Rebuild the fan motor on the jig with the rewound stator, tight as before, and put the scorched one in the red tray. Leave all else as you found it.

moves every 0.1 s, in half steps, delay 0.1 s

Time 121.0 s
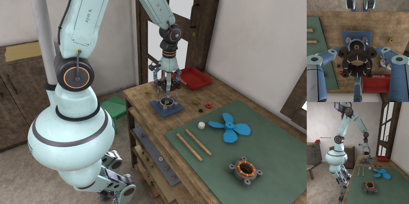C539 R520628445500600500498500600094t500444647i547527646m452527647e468501417

R571506598
R575512606
R575510606
R575510604
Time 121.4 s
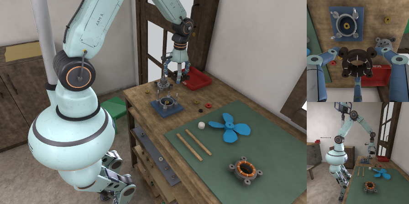C539 R537631470499600499498501600094t500444647i547527646m452527647e480512429

R575510602
R575510602
R575510602
R573510602
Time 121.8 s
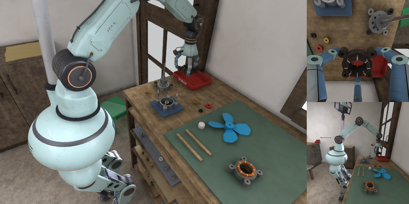C539 R553634493499600499498501600094t500444647i547527646m452527647e491529442

R565524590
R546550563
R527562535
R512554514
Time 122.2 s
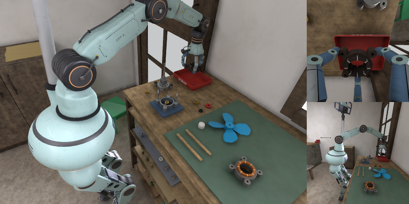C539 R561643505499600499498501600094t500444647i547527646m452527647e499551452

R502534502
R500512498
hold
hold
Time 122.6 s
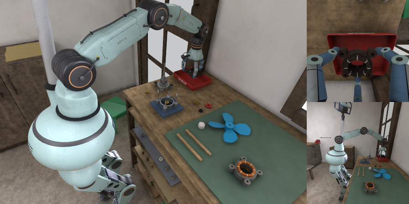C539 R561648505500600500498500600094t500444647i547527646m452527647e500553452

hold
hold
R502510504
R506526508
R506536506
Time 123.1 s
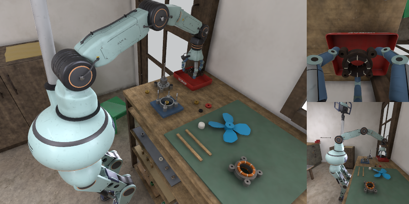C539 R562652506500600500498500600094t500444647i547527646m452527647e501556453

R502538502500500498500
R500536500
R498530500
R500516500
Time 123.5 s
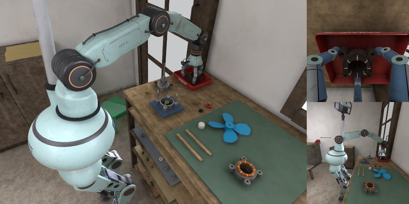C539 R562660506500600500498500600094t500444647i547527646m452527647e502562454

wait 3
R500500500
R500502500
R500496500
hold
hold
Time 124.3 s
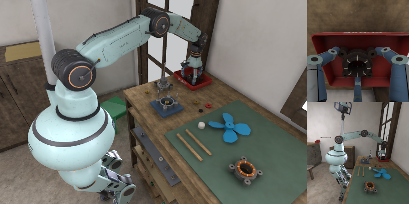C539 R562660506500600500498500600094t500444647i547527646m452527647e502562454

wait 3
Rt500519498i473484495m528485494
R498500500t500509500i487492499m514493499
R498498500t500499500i500501500m499500500
Rt500498500i502502500m498501500
R500492500t500496500i503502500m496502500
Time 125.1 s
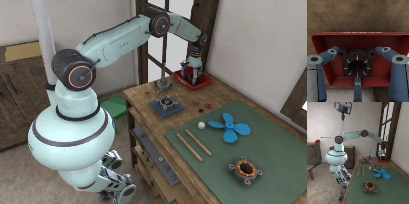C539 R562660506500600500498500600098t500441647i549528646m451528647e502562454

R500470500t500492500i508505500m492505500
R500444498
R500414494t500497500i505503500m496503500
R501398482
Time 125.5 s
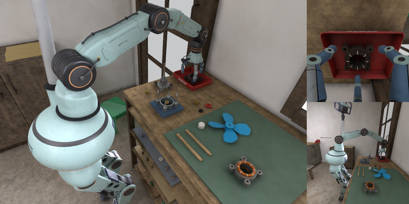C539 R562646505501600500498500600114t500435647i556532647m444532647e500554453

R506422442
R511460402
R515486380
R517498377
